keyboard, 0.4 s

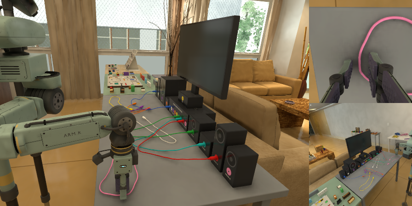R -86 462 491, 0 100 0, -23 0 97, 26. Base. Camera 487, 1 32 95, 100 -4 0

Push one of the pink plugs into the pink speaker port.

> a1 r39 w17 q9
